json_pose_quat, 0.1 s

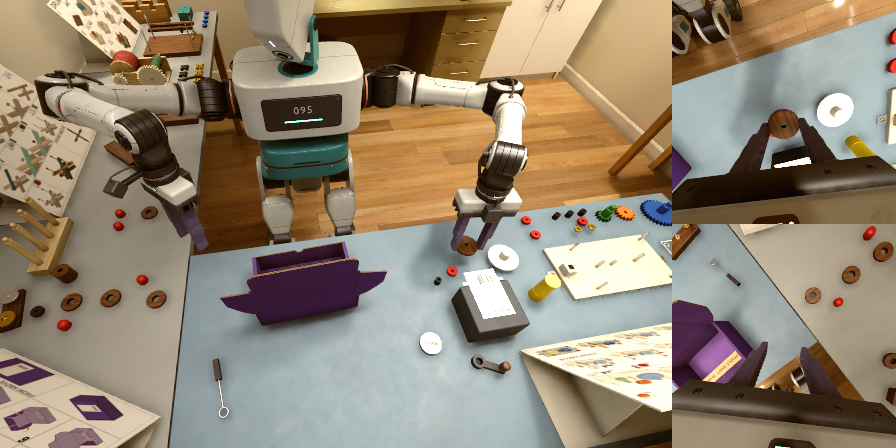R 430 -282 160, 17 1 -98, -71 -69 -13, 60. L 489 375 75, 14 -2 -99, 12 99 0, 55. Base. Camera 880 -28 771, -58 9 -81, 15 99 1
{"right": {"position": [0.430, -0.282, 0.160], "rotation": [0.040, -0.916, 0.391, -0.078], "gripper": 0.060}, "left": {"position": [0.489, 0.375, 0.075], "rotation": [0.071, 0.062, 0.996, -0.003], "gripper": 0.055}, "base": [0.000, 0.000, 0.000]}

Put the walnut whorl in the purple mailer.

{"right": {"position": [0.430, -0.282, 0.161]}, "left": {"position": [0.487, 0.368, 0.105], "rotation": [0.068, 0.062, 0.996, -0.004], "gripper": 0.045}}
